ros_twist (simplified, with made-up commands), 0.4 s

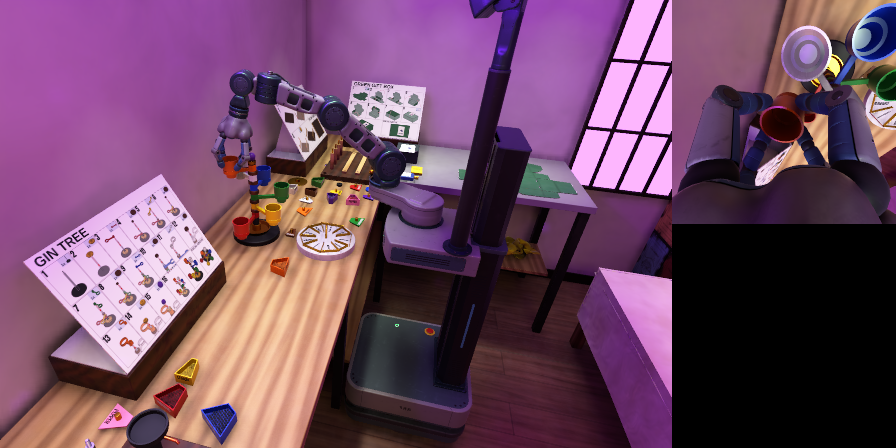R 704 129 290, 21 9 -97, -89 43 -16, 47, tips 0 -33 156, 33 0 156, 0 33 156, -34 0 156. Base. Camera 102 1253 802, 18 -84 -51, -97 -23 4

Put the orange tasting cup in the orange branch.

twist: {linear: {x: 0.000, y: 0.000, z: -0.001}, angular: {x: 0.00, y: 0.00, z: 0.00}}
gripper: {position: 0.055}
thumb: {thumb_x: 0.000, thumb_y: -0.042, thumb_z: 0.010}
index: {index_x: 0.061, index_y: -0.003, index_z: 0.018}
middle: {middle_x: 0.000, middle_y: 0.061, middle_z: 0.021}
ring: {ring_x: -0.059, ring_y: -0.003, ring_z: 0.018}
cmd_vel: {linear: {x: 0.000, y: 0.000}, angular: {z: 0.000}}
